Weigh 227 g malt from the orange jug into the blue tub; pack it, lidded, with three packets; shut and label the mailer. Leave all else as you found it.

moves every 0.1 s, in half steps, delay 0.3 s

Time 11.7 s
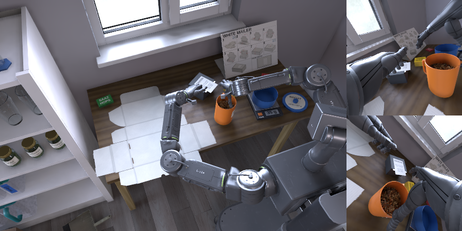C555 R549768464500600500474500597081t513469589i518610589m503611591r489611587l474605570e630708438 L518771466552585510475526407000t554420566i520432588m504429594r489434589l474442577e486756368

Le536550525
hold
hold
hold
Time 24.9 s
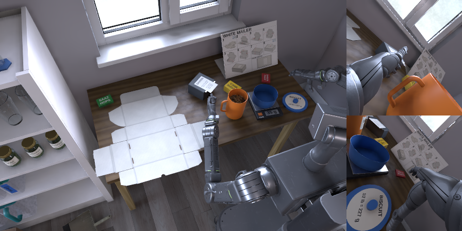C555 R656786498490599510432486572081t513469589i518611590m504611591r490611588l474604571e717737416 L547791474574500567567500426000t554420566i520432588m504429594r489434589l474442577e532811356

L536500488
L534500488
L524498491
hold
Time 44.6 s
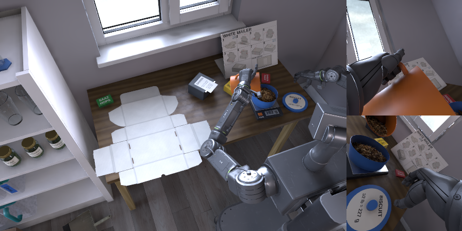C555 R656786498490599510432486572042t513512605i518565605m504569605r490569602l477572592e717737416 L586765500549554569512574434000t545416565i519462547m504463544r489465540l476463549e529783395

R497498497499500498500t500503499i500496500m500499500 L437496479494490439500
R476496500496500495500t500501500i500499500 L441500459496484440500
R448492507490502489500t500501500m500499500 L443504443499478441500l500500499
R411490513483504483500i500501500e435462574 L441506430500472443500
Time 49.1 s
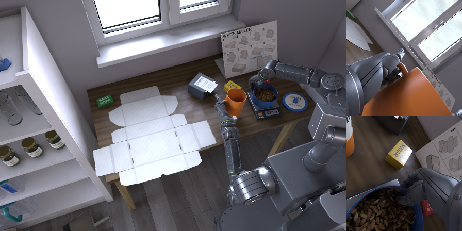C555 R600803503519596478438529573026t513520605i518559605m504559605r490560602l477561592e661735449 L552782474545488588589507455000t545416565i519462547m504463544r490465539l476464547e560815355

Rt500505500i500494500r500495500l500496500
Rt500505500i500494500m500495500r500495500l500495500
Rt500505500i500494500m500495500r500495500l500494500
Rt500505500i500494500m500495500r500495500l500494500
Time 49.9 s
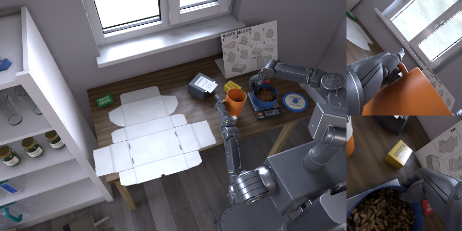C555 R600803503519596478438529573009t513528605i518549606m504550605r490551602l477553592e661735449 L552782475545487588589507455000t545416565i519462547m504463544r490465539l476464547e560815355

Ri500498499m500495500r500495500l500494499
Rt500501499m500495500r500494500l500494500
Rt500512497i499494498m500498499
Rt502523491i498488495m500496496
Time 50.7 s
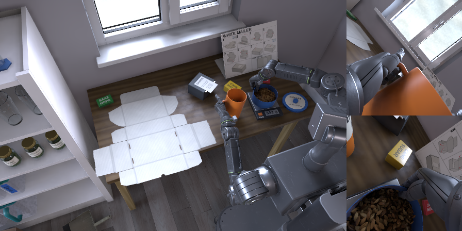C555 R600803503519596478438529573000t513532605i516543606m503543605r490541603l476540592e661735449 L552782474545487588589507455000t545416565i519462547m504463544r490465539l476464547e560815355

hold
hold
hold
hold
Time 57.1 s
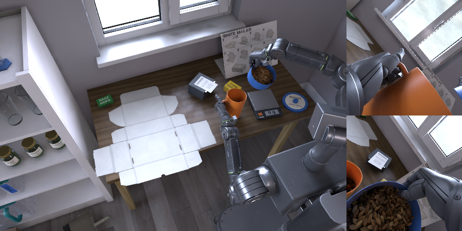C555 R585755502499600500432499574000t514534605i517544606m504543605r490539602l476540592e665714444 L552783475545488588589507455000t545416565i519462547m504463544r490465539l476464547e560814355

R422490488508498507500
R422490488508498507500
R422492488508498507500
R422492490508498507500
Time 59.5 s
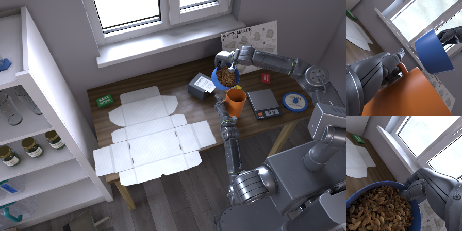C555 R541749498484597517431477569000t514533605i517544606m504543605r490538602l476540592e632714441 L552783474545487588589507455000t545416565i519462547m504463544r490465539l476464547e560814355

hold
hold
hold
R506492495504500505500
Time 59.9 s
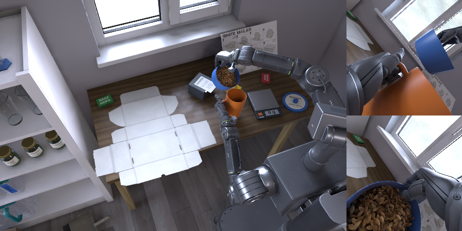C555 R541749498484597517431477569000t514533605i517544606m504543605r490539602l476540592e632714441 L552783474545487588589507455000t545416565i519462547m504463544r490465539l476464547e560814355

R508488494509500509500
R512484492512500512500
R511484490513500514500
R510484489515500513500
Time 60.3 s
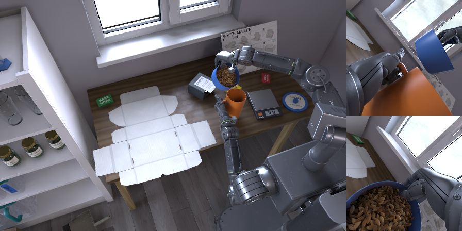C555 R541749498483597518432475569000t514533605i517544606m504543605r490539602l476540592e633714442 L552783475545487588589507455000t545416565i519462547m504463544r490465539l476464547e560814355

R509484487514500516500e529484500
R509484487514500516500e529486500
R511486486513498514500e527490501
R511488486513500514500e528498503
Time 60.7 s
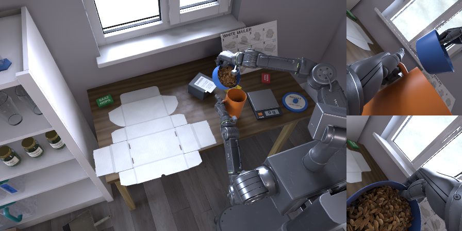C555 R543747497475593526434464566000t514533605i517544606m504543605r490538602l476540592e639712442 L552783474545487588589507455000t545416565i519462547m504463544r490465539l476464547e560814355

R510490484512500512500e524504504
R508492488509500509500e520506504
Re508504503
hold
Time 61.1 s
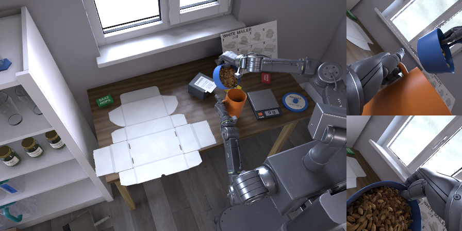C555 R544745496467588534438452563000t514533605i517544606m504542605r490538602l476540592e644710442 L552783474545487588589507455000t545416565i519462547m504463544r490465539l476464547e560814355

hold
hold
hold
hold
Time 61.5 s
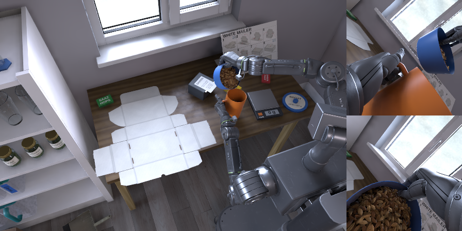C555 R544744495464586536440449561000t514533605i517544606m504542605r490538602l476540592e647710443 L552783475545487588589507455000t545416565i519462547m504463544r490465539l476464547e560814355

hold
hold
R502494495503500503500
R506494493507500506500
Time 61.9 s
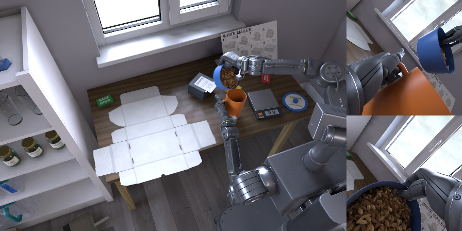C555 R544744495464586536440449561000t514533605i517544606m504542605r490538602l476540592e647710443 L552783475545487588589507455000t545416565i519462547m504463544r490465539l476464547e560814355

R507492490510500508500
R507492490511500510500
R508492490510500511500
R508494490510500511500
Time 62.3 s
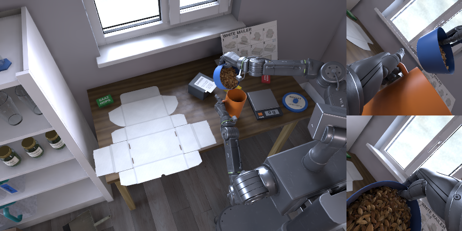C555 R545744495462584539441446560000t514533605i517544606m504542605r490538602l476540592e647711443 L552783474545487588589507455000t545416565i519462547m504463544r490465539l476464547e560814355

R508492490509500509500
R508494488509500509500
R507494490507500506500
hold
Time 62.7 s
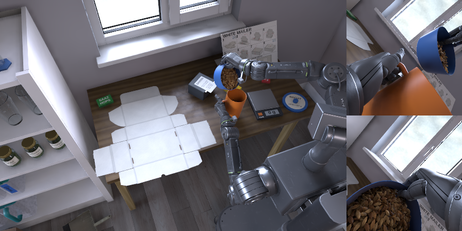C555 R546743494457579544445438556000t514533605i517544606m504542605r490538602l476540592e651715445 L552783475545487588589507455000t545416565i519462547m504463544r490465539l476464547e560814355

hold
hold
hold
hold
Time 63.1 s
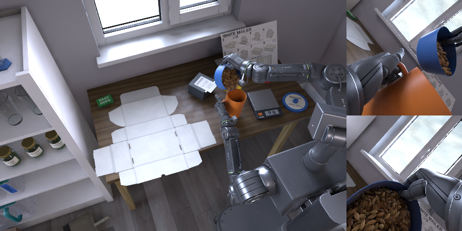C555 R547742493454576547447435554000t514533605i517544606m504542605r490538602l476540592e653717446 L552783475545488588589507455000t545416565i519462547m504463544r490465539l476464547e560814355

hold
hold
hold
hold
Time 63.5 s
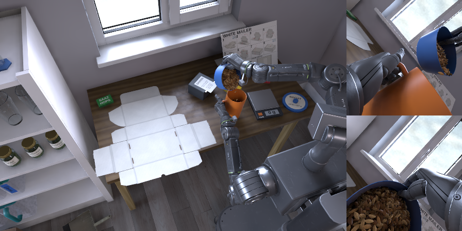C555 R547742493454576547447435554000t514533605i517544606m504542605r490538602l476540592e653717446 L552783475545487588589507455000t545416565i519462547m504463544r490465539l476464547e560814355

hold
hold
hold
hold
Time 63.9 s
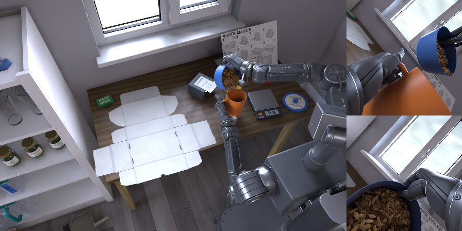C555 R547742493454576547447435554000t514533605i517544606m504542605r490538602l476540592e653717446 L552783475545487588589507455000t545416565i519462547m504463544r490465539l476464547e560814355

hold
hold
hold
hold
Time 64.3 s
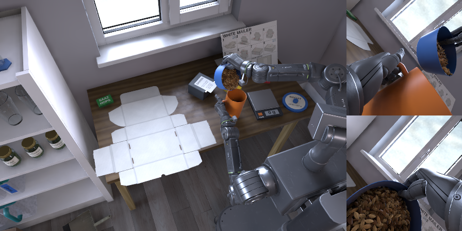C555 R547742493454576547447435554000t514533605i517544606m504542605r490538602l476540592e653717446 L552783475545487588589507455000t545416565i519462547m504463544r490465539l476464547e560814355

hold
hold
hold
hold
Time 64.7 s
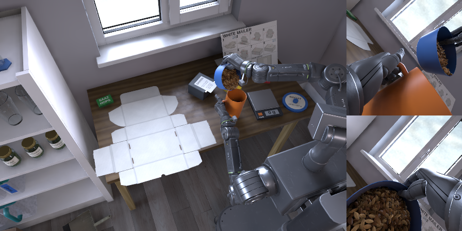C555 R547742493454576547447435554000t514533605i517544606m504542605r490538602l476540592e653717446 L552783475545487588589507455000t545416565i519462547m504463544r490465539l476464547e560814355

hold
R499498498501500502500
R497500499503500503500
R496502500504500505500e495514504
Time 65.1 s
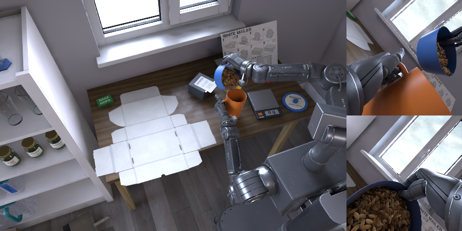C555 R547742493454576547447435554000t514533605i517544606m504542605r490538602l476540592e653717446 L552783475545487588589507455000t545416565i519462547m504463544r490465539l476464547e560814355

R496502500504500505500e495514504
R497502499e496508502
Re496506502
R500498496501500502500
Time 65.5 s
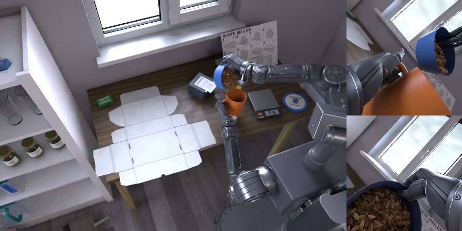C555 R546743494453574548448433552000t514533605i517544606m504542605r490538602l476540592e653719446 L552783475545487588589507455000t545416565i519462547m504463544r490465539l476464547e560814355

R500496496
hold
hold
hold
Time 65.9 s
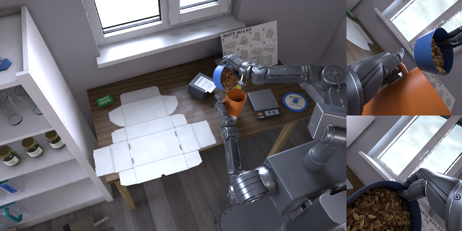C555 R545743494452572549449431551000t514533605i517544606m504542605r490538602l476540592e653720447 L552782475545487588589507455000t545416565i519462547m504463544r490465539l476464547e560814355

hold
hold
hold
hold
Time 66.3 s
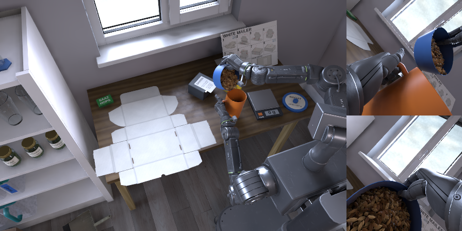C555 R545743494451572549449431551000t514533605i517544606m504542605r490538602l476540592e653721447 L552783475545487588589507455000t545416565i519462547m504463544r490465539l476464547e560814355

hold
hold
hold
hold
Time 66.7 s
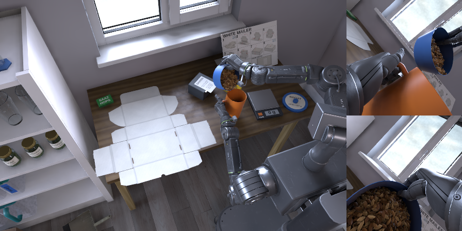C555 R545743494451572549449431552000t514533605i517544606m504542605r490538602l476540592e653721447 L552783475545487588589507455000t545416565i519462547m504463544r490465539l476464547e560814355

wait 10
R498498501495500494500
R494500505490500487500
R487502510482500480500e460446481
R484504514475500474500
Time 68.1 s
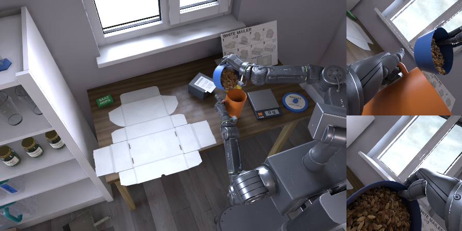C555 R545743494451572549449431552000t514533605i517544606m504542605r490538602l476540592e653721447 L552783475545487588589507455000t545416565i519462547m504463544r490465539l476464547e560814355

R483506517471500471500
R486508517469500470500e436464477
R497510517471502471500e447494490
R511514515470500474500e462510498
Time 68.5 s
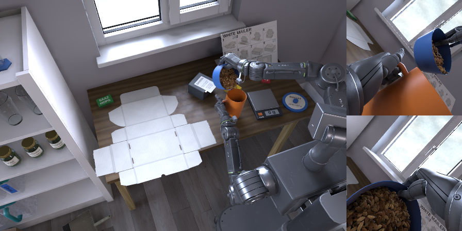C555 R544745496459581542443441557000t514533605i517544606m504542605r490538602l476540592e648714444 L552783475545487588589507455000t545416565i519462547m504463544r490465539l476464547e560814355

R536514510473500475500e491514504
R561514507475500479500e519510507
R585510507478502481500
R602508506482502484500
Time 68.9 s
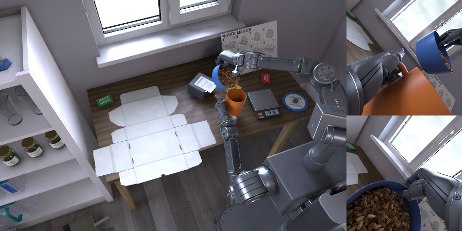C555 R543747499474593527435462566000t514533605i517544606m504542605r490538602l476540592e639710441 L552783474545487588589507455000t545416565i519462547m504463544r490465539l476464547e560814355

R608506505483504486500
R613506505483504486500
R613508505483502486500e572502502
R611510506483502483500
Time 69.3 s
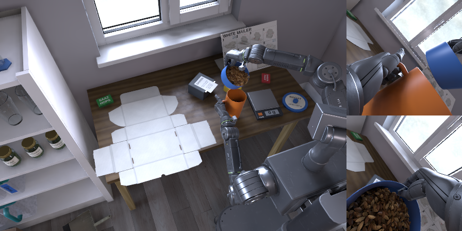C555 R556750501485598515432479570000t514533605i517544606m504542605r490538601l476540592e646711443 L552783474545487588589507455000t545416565i519462547m504463544r490465539l476464547e560815355

R604514505483502483500
R595520505484504485500
R579530503485504487500
R563538502486502489500
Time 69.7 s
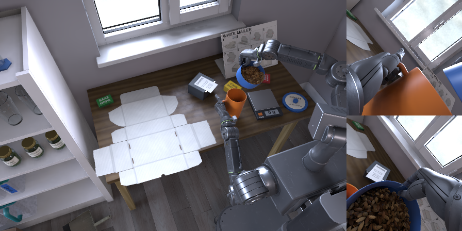C555 R575752502492600505432491573000t514533605i517544606m504542605r490538602l476540592e659711443 L552782475545487588589507455000t545416565i519462547m504463544r490465539l476464547e560814355

R544544499489502490500
R530544499490502492500r500498499
R520548500492502493500e498516505
R515550500492502493500e494516505
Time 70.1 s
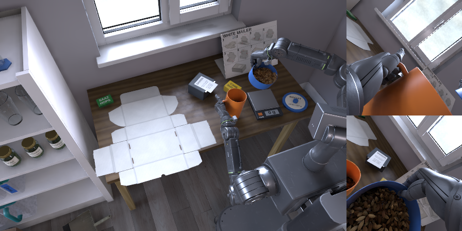C555 R590757503500600497433502574000t514533605i517544606m504542605r490538602l476540592e667713443 L552783475545488588589507455000t545416565i519462547m504463544r490465539l476464547e560814355

R513550499493502494500e494516505
R510550498493500494500
R510552498493500494500
R510554498492500493500
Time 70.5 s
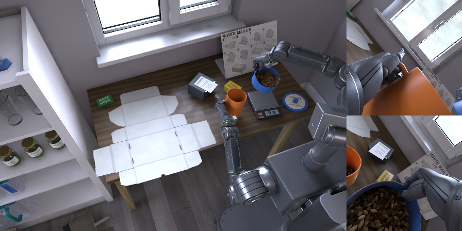C555 R595766503504600492434509575000t514533605i517544606m504542605r490538602l476540592e668717444 L552783475545488588589507455000t545416565i519462547m504463544r490465539l476464547e560814355

R510552498494502492500
R510552498495502494500
R510550498493502494500
R511552499493502494500
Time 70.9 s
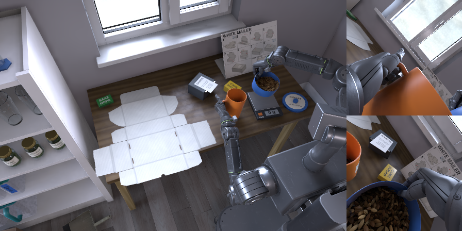C555 R597775503507599488434513574000t514533605i517544606m504542605r490538602l476540592e668720445 L552783475545488588589507455000t545416565i519462547m504463544r490465539l476464547e560815355

R509552500493500494500
R508552498493500494500e485520505
R510550498493502494500e484524508
R510546498495502494500e486520504
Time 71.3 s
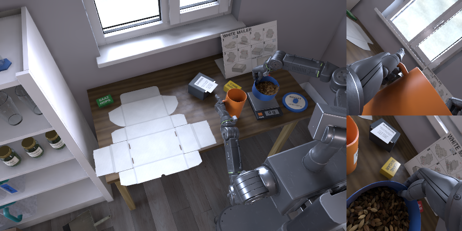C555 R599785503510598484436518575000t514533605i517544606m504542605r490538602l476540592e667725446 L552782475545488588589507455000t545416565i519462547m504463544r490465539l476464547e560815355

R508540498496502495500
R505530497497500497500
R503516497
hold
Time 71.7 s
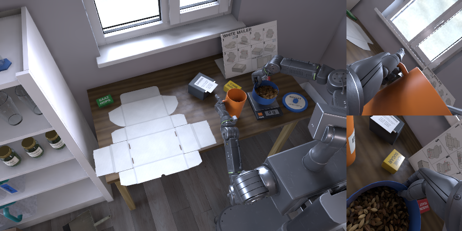C555 R600794504513597481437523574000t514533605i517544606m504543605r490538602l476540592e665729447 L552783475545488588589507455000t545416565i519462547m504463544r490465539l476464547e560814355

R501498497499500498500
hold
hold
hold
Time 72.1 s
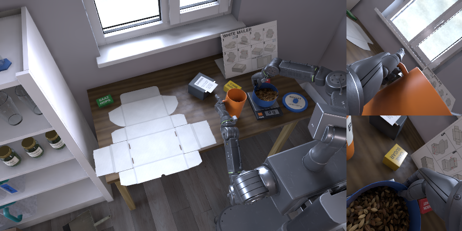C555 R601799504513597479437524574000t514533605i517544606m504543605r490538602l476540592e665731448 L552783475545488588589507455000t545416565i519462547m504463544r490465539l476464547e560814355

hold
R498494496
R497494497
hold
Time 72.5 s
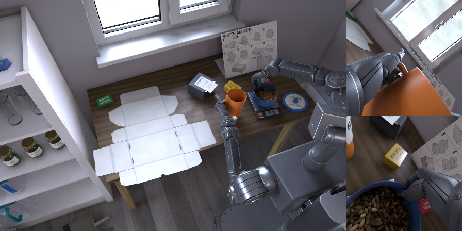C555 R601799504514597479437525574000t514533605i517544606m504543605r490538602l476540592e665731448 L552783475545488588589507455000t545416565i519462547m504463544r490465539l476464547e560814355

hold
hold
hold
hold
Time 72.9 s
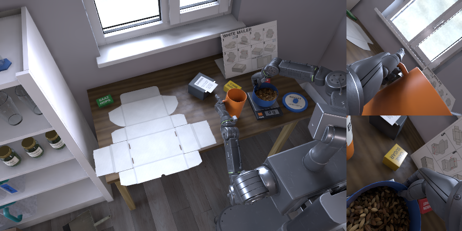C555 R601799504514597479437525574000t514533605i517544606m504543605r490538602l476540592e664731448 L552783475545488588589507455000t545416565i519462547m504463544r490465539l476464547e560814355

R500502496
R500510496497500499500
R500516496
R500516496
